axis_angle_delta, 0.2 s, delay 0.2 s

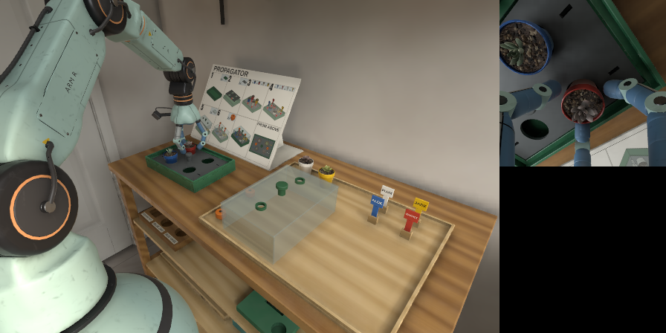R 317 -487 54, 0 2 -100, 39 -92 -2, 51, tips 0 -34 146, 29 17 146, -29 16 146. Base. Camera -474 -19 474, 63 -60 -49, -70 -72 -3

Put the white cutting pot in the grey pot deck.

position: -1.9 -1.0 4.4; rotation: -0.19 -0.12 0.98 0.3; gripper: 5.7; thumb: 0.0 -0.3 0.0; index: 0.3 0.2 0.0; middle: -0.3 0.2 0.0
base: 0.0 0.0 0.0
